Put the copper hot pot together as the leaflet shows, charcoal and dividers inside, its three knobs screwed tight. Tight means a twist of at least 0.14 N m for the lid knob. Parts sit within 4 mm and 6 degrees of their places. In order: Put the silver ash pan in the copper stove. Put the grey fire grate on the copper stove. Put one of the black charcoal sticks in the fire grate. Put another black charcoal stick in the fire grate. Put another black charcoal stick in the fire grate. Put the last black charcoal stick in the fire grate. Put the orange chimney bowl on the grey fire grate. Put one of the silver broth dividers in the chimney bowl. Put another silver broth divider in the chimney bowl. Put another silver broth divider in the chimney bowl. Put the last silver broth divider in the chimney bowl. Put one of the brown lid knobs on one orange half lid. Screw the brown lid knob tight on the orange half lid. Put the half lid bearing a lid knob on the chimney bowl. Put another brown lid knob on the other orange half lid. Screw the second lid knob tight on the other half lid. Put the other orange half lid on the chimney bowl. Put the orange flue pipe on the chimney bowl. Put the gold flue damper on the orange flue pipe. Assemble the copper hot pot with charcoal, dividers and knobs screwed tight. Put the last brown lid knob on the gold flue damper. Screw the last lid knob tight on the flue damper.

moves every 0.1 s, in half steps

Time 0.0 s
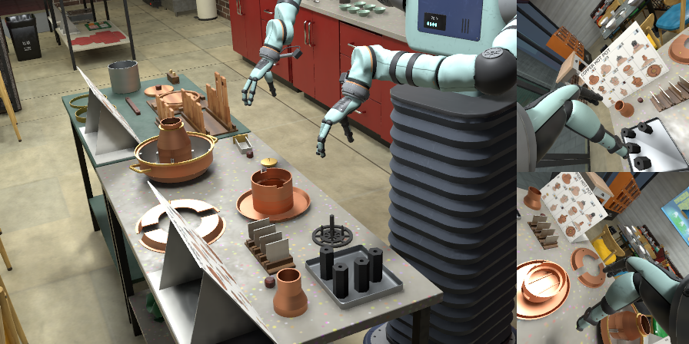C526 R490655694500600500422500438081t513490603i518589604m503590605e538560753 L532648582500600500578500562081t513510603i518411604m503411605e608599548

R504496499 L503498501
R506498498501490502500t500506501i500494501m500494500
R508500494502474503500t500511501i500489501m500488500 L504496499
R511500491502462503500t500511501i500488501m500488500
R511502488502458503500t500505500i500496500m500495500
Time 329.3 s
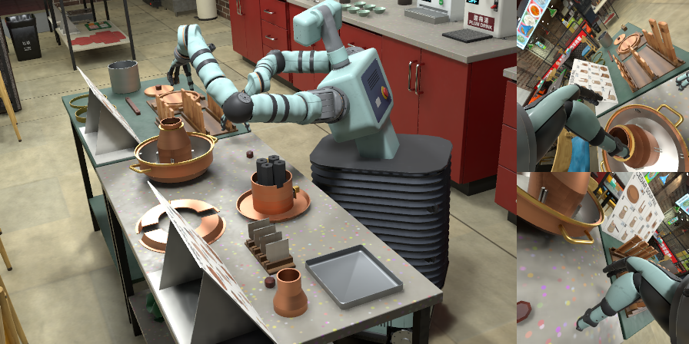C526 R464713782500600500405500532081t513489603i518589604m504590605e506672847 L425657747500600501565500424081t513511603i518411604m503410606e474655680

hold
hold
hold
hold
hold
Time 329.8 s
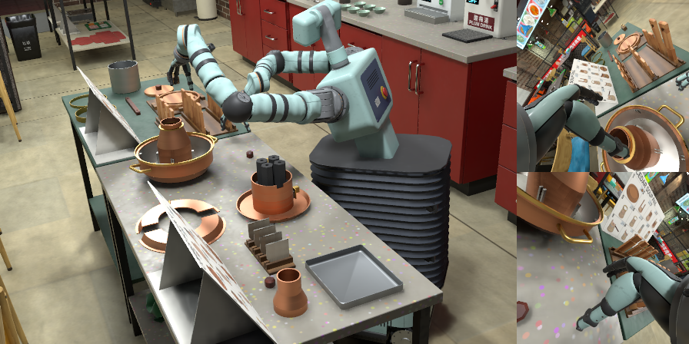C526 R464713783500600500405500532081t513489603i518589604m504590605e506672848 L425657748500600501565500424081t513511603i518411604m503410606e474655680

hold
hold
hold
hold
hold
hold
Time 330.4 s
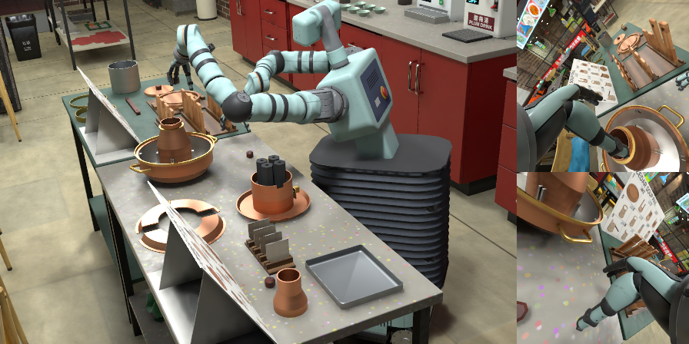C526 R464713783500600500405500532081t513489603i518589604m504590605e506672848 L425657748501600501565500424081t513511603i518411604m503410606e474655680

hold
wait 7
B495505499
B485515498
B477523498
B475525498
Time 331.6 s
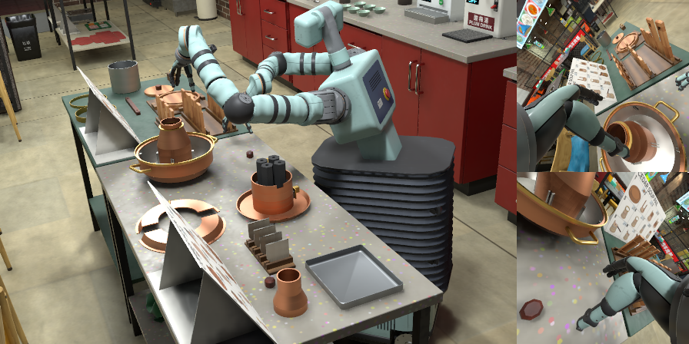C526 R467713777500600499405500532081t513489603i518589604m504590605e509671840 L428657742501600500564500423081t513511603i518411604m503410606e477655673

B480520498
B490509499
hold
hold
hold
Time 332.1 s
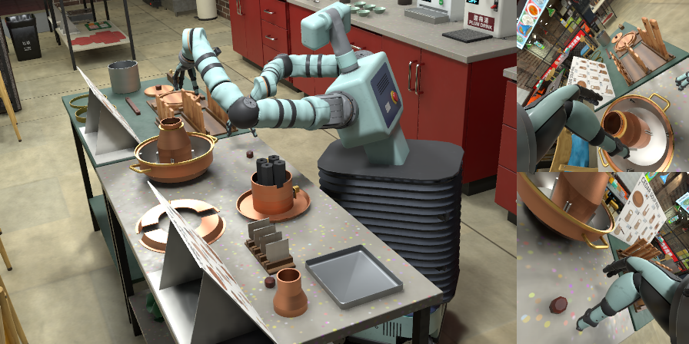C526 R469714771500600499406501533081t513489603i518589604m504590605e513672835 L430658737501600500564499423081t513511603i518411604m503410606e479655668

hold
hold
hold
hold
hold
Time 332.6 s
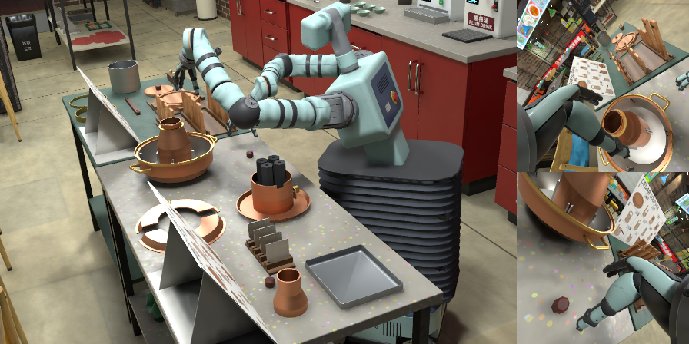C526 R470713770500600500406500533081t513489603i518589604m504590605e513672834 L431657735501600501564500423081t513511603i518411604m503410606e479655667

hold
hold
hold
hold
B501498500
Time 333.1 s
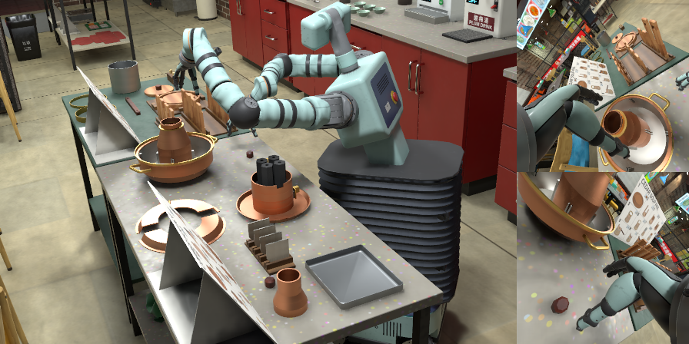C526 R470713769500600500406500533081t513489603i518589604m504590605e513672834 L431657735500600501564500423081t513511603i518411604m503410606e479655667

B508491500
B517481501
B523475501
B521477501
B513486501
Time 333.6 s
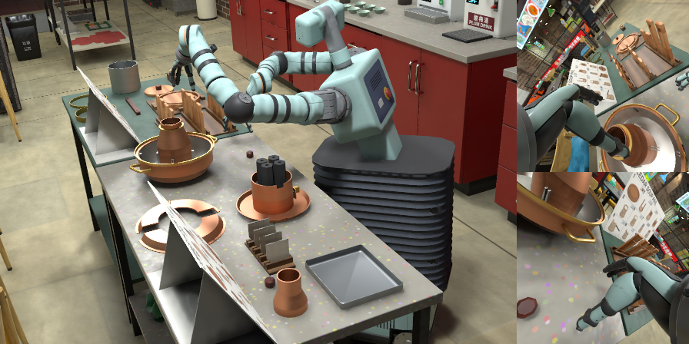C526 R465714783500600499405501533081t513489603i518589604m504590605e508672846 L426658749501600500564499423081t513511603i518411604m503410606e475655679

hold
hold
hold
hold
hold
